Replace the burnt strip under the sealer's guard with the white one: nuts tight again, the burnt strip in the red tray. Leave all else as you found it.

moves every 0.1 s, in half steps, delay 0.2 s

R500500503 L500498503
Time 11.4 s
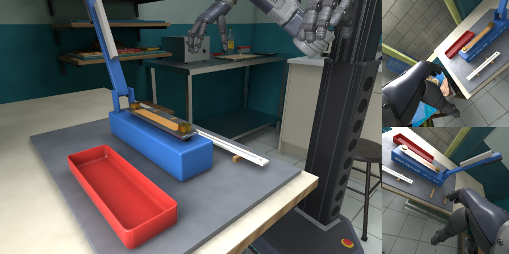C522 R516519452500600500413500450096t515488623i521606624m504606625r487607622l472604602e597513454 L561507364500600501587500550096t515512623i521394624m504394625r487393622l472396602e644501359

hold
L502498504i501500500r500511501l500502501
Li502500500m501500500r500542494l502524507
Li502500500m502500500r502563467l506554496
Lr503549448l507560468
Ll505537455
Lr501503481l501510466
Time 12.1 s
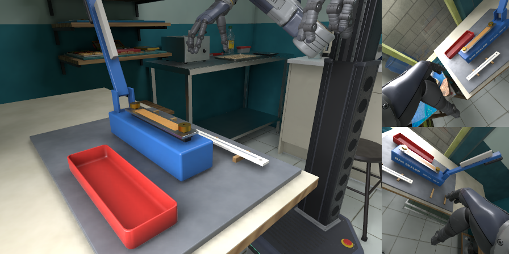C522 R516519452500600500413500450096t515488623i521606624m504606625r487607622l472604602e597513454 L561507364500600501587500550096t515512623i523394624m506394625r489457589l477452596e644501359

Ll500500486
Lr500500495l500499494
hold
Ri501500500r500489501l500498501
Ri502500500m501500500r500458494l502476507
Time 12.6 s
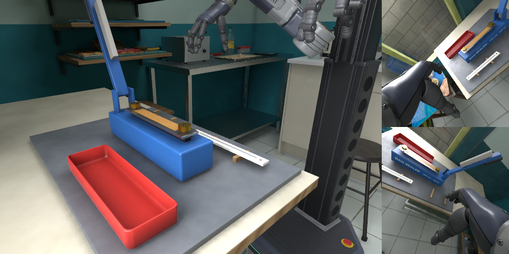C522 R516519452500600500413500450096t515488623i521606624m504606625r487607622l472604602e597513454 L561507364500600501587500550096t515512623i523394624m506394625r490460567l479461560e644501359

Ri502500500m502500500r502437467l506446496
Rm502500500r503451448l507440468
Rl505463455
Rl501490466
Rl500500486
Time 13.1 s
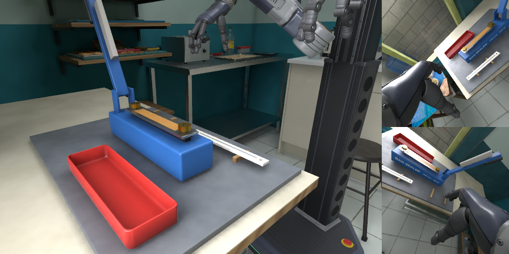C522 R516519452500600500413500450096t515488623i523606624m506606625r490540574l479538576e597513454 L561507364500600501587500550096t515512623i523394624m506394625r490460566l479461560e644501359

Rr500501495l500501494
R502494504 L500494503
R502480504e500482500 L500480503e500482500
R500464503r500500499e500464500 L502464504e500464500
R500452503e499454499 L502452504e499456499
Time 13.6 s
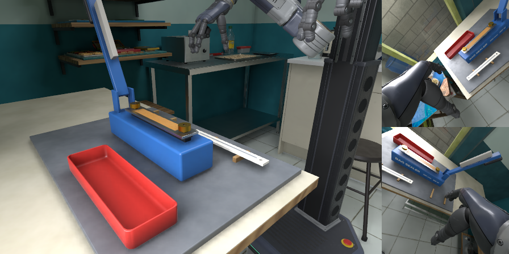C522 R516517452500600500414500450096t515488623i523606624m506606625r490541566l479539560e597511454 L560505364500600501587500550096t515512623i523394624m506394625r490460566l479461560e644500359

R503450503e497454497 L502448504e496454499
R502450504e496454499 L500450503e496454499
R500454503e497456500 L500454503e497458500
R500458503e500458500 L500456503e500458500
R500464503e501462501 L502464504e501462501
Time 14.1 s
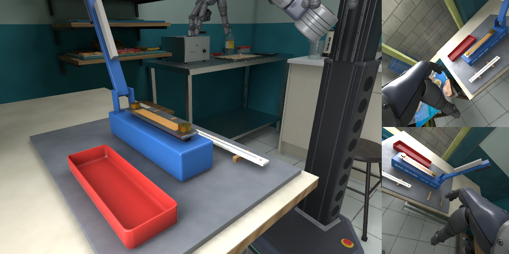C522 R516504452500600500413500450096t515488623i523606624m506606625r490541566l479539560e596499453 L561492364500600500587500550096t515512623i523394624m506394625r490460566l479461560e643487358

R502478504e504474504 L502476504e503474503
R502492504
hold
hold
hold
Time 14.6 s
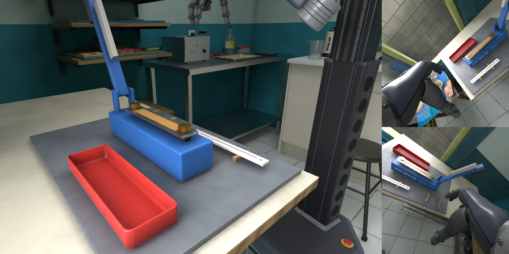C522 R517499452500600500413500450096t515488623i523606624m506606625r490541566l479539560e597493454 L561487365500600501587500550096t515512623i523394624m506394625r490460566l479461560e644481359

hold
R506508505t500507501i500489501m500493500 L502508516t500493501i500511501m500508500
R513518507500498500500t500512501i500485501m500488500 L501522528500504500500t500488501i500515501m500512500
R516526507500494500500t500512501i501487500m500488500 L499540545500508500500t500488501i501513500m500512500
R517530508500494500500t500512500i501489500m500488500 L499552559500510500500t500488500i501511500m500512500
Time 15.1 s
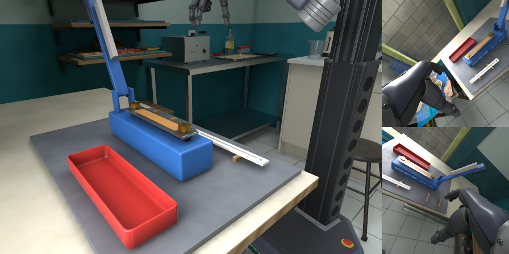C522 R518501452500600501414500449087t515495624i523595626m506599625r490541566l479539560e598495455 L561489367500600501587500549087t515505624i523405626m506401625r490460566l479461560e644483359

R523540508500492500500t500513500i500488500m500488500 L498560567499512501500t500487500i500512500m500512500
R526548508499490501500t500512500i500488500m500488500 L496562571499514501500t500488500i500512500m500512500e503540517
R527552509497488500500t500512500i500488500m500488500 L498564572500516500500t500488500i500512500m500512500e505538518
R530552509499486499500t500511500i500495500m500488500 L499564571500518500500t500489500i500505500m500512500
R530552509500486500500t500508500i500496500m500495500 L498564572500518500500t500492500i500504500m500505500
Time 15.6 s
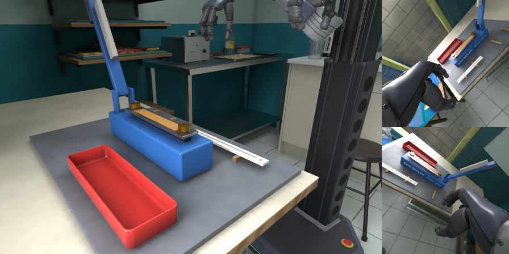C522 R524513454500600500419500442050t515514624i524576625m506580625r490541566l479539560e605504462 L560506384500600500592500538050t515486624i524424625m506420625r490460566l479461560e645494364

R529552510500488500500t500502500i500498500m500496500e534534540 L498562572500518500500t500498500i500502500m500504500
R527550509500490500500t500499500i500499500m500499500e532528539 L499562571500516500500t500501500i500501500m500501500
R526544508500490500500t501507498i499495499m500494498r500500499l500500499 L498564569500514500500t500493499i499505500m500506499r500499499l500500499
R521536506500492500500t500502500i500499500m500499500r500499500 L499558565500512500500t500498500i500501500m501501500r500499500l501500500
R516530507500494500500t500508499i500496499m500497499r500500499 L499550557500510500500t500492499i500504499m500503499r500500499l500500499e499522518
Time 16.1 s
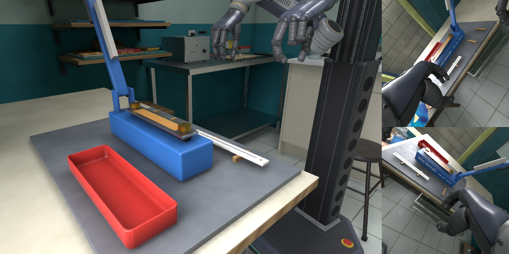C522 R531527455500600500426500433035t515521624i524571625m506572625r490540566l478539560e615514473 L560524403500600500597500523036t515479624i524429625m506429625r490460566l479461560e645506371

R513524507t499498501i500502501m500502501r500500501l501500500 L498538542500508500500t500502500i500498500m500498500r500500501l500500501
R511518505499498499500i500502500 L499524527i500498500l500500501
L500510514l500500501
R503502503i500501500
Ll500500499
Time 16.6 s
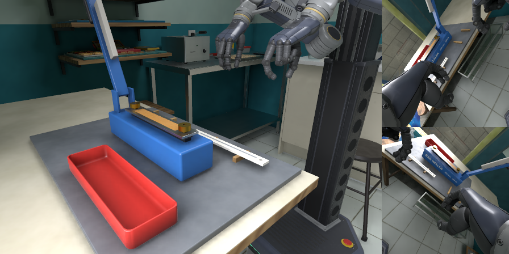C522 R534533456500600500428500431034t515523624i524571625m506572625r490540566l479539559e618517479 L559533413500600500598500517034t515478624i523429625m506429625r490460567l479461560e645510374

hold
hold
hold
L502498504
R502498504
L502498504
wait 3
B505499502
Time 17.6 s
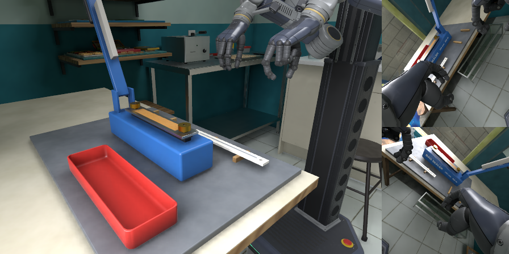C522 R534533456500600499428500431035t515522625i524572625m506572625r490540567l479539559e618517480 L560533413500600500598500518035t515478624i524428625m506428625r490460567l478461559e645510374

B514498505
B525496509
B534495513
B542494516
B548493517
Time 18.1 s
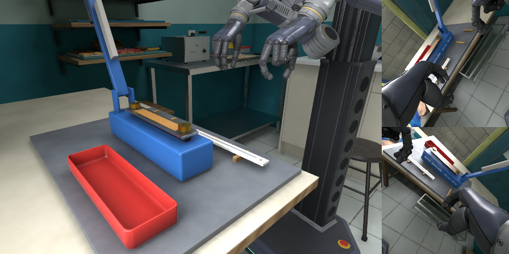C522 R527532450500600499430499429035t515522625i524572625m506572625r490540567l479539559e609517475 L553532408500600500598500520035t515478624i524428625m506428625r490460567l478461559e638510371

B552492519
B554492520
B554493520
B552493520
B549493519
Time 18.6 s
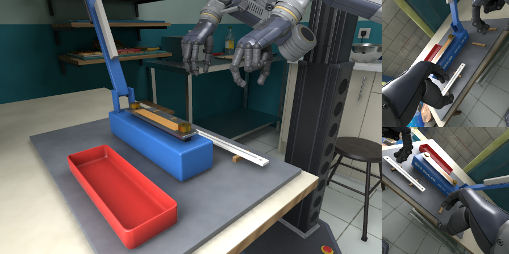C522 R502533431500600500435500424035t515522625i524572625m506572625r490540567l479539559e584517462 L532533390500600500596500527035t515478624i524428625m506428625r490460567l478461559e620510360

B544493516
B537495513
B529496511
B519497508
B509498504
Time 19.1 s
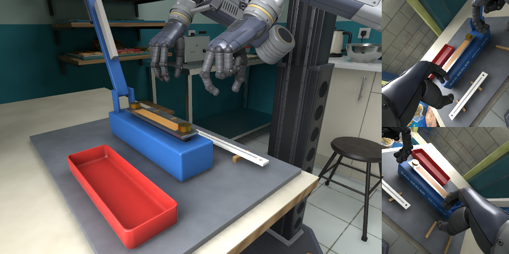C522 R485533414501600500440500420035t515522625i524572625m506572625r490540567l479539559e565517451 L516533375500600500594500533035t515478624i524428625m506428625r490460567l478461559e607511351

hold
hold
hold
hold
R496502499
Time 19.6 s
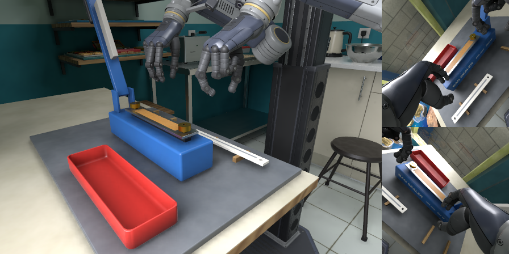C522 R484533413500600499440500420035t515522625i524572625m506572625r490540567l479539559e563517450 L516532375500600500594500533035t515478624i524428625m506428625r490460567l478461559e606511350

hold
hold
hold
hold
R487500493500506500500 L487498493500506500500
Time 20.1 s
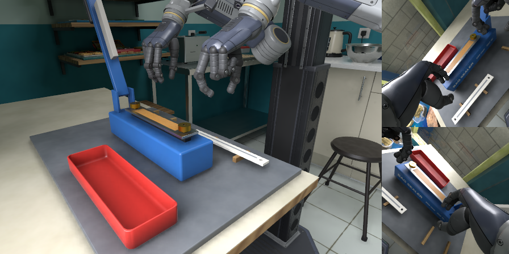C522 R484533413500600500440500420035t515522625i524572625m506572625r490540567l479539559e563517450 L515533374500600500594500533035t515478624i524428625m506428625r490460567l478461559e606510350

R473500480500514500500 L471500481500514500500
R464502471500524500500 L462504473500524500500
R459504470500532500500 L459506470500532500500
R459506470500534500500 L462506470500534500500
R462508473499534501500 L465508473499534501500
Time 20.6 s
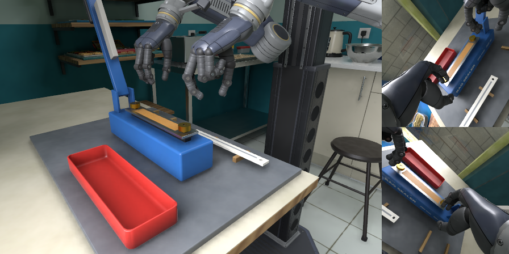C522 R476533407501600500428501431035t515522625i524572625m506572625r490540567l479539559e560514444 L508534368501600500599499517035t515478624i524428625m506428625r490460567l478461559e603507346

R464514474500534503500e496480475 L464512474499534501500
R464522474501532501500 L465520476499534501500
R471534478500526500500 L471534481500526503500e484490493
R481544488499518501500 L481542488501518501500
R491540497499510501500 L493538496500510500500
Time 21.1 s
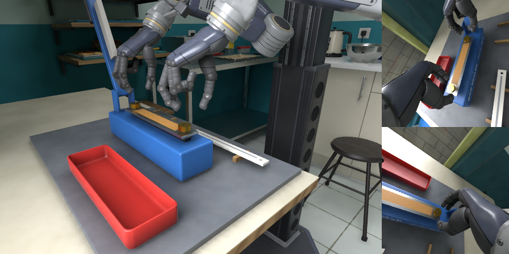C522 R466539399501600500411501455035t515522625i524572625m506572625r490540567l479539559e558510437 L498539361500600500599500487035t515478624i524428625m506428625r490460567l478461559e599502343

R499528501499508501500 L500530503499508501500
R502514504500528500500 L502514504499528501500
R502506504500554500500 L500504503499554499500
R503502500500576500500 L500502500499576499500
R500500500500590500500 L500500500500590500500
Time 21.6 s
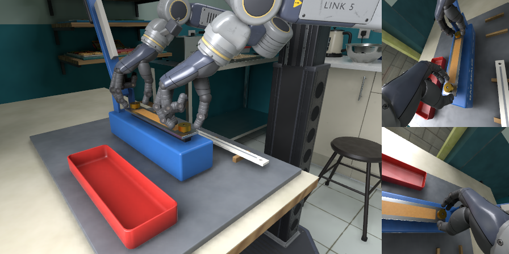C522 R465546399500600500402500479035t515522625i524572625m506572625r490540567l479539559e560509438 L497546360500600500593500462035t515478624i524428625m506428625r490460567l478461559e597502342

R499498501500600500500 L499498501501600501500
R497498503500606500500 L499498504500606500500
R497498506501610501500e433450437 L499498507500610500500e395454503
R497498506500612500500 L500498506500610500500
R499498504500610500500 L500498503500610500500
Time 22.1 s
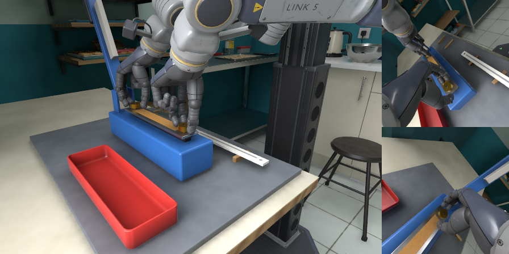C522 R465546398500600500426500567035t515522625i524572625m506572625r490540567l479539559e551498425 L497546360500600500524500403035t515478624i524428625m506428625r490460567l478461559e575493341

R499500504500610500500e390444457 L500500503500610500500e389456539
R500500506500608500500 L502500504499608501500
R502498504499604499500 L503498503499604501500
R502498504499572499500 L503498503499572499500
R503500503499530499500 L501500501499530499500
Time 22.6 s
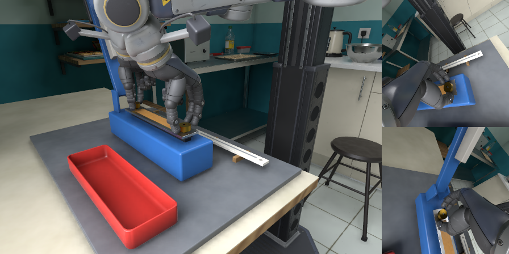C522 R465546398500600501518499598035t515522625i524572625m506572625r490540567l479539559e523485416 L497546360499600501430500429035t515478624i524428625m506428625r490460567l478461559e549483351

hold
hold
R504500501499500501500
hold
hold
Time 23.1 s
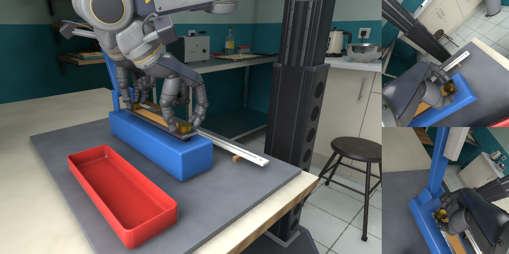C522 R465546398500600500531500595035t515522625i524572625m506572625r490540567l479539559e520484416 L497546360500600501421500438035t515478624i524428625m506428625r490460567l478461559e547482353

L502500504
hold
hold
R502500504t500503500i500498500m500498500 L503500503t500499500i500501500m500501500
R500502506t500506500i500495500m500495500 L504502504t500496500i500504500m500504500
Ri500495500m500495500 Li500504500
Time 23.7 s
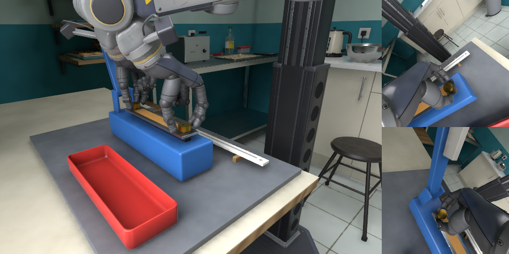C522 R465546398500600500531500595034t515523625i523572625m506572625r490540567l479539559e520484416 L497547360500600500421500438035t515478624i524429625m506429625r490460567l478461559e547482353

R500500503t500505500i500495500m500495500 Lt500496500i500504500m500504500
Rt500505500i500495500m500495500 Lt500497500i500504500m500504500
Rt501500500i500495500m500495500 Lt500497500i500504500m500504500
Rt500499500i500495500m500495500 Lt500501500i500504500m500504500
Rt500502500i500499500m500499500 Li500504500m500504500
